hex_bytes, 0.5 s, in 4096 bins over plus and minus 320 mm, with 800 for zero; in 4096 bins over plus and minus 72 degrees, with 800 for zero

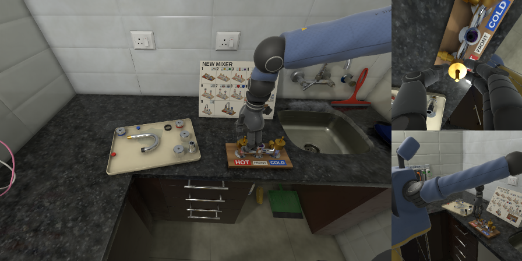R 199 523 470, -1 100 0, 33 0 -94, 29, tips 0 -27 176, 15 24 177, -15 25 178. Base. Head -6 44. Camera 619, 0 70 72, 100 0 0

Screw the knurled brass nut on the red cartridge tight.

80E8048087FF807DC2E82800800800800800800800800800800800800800800
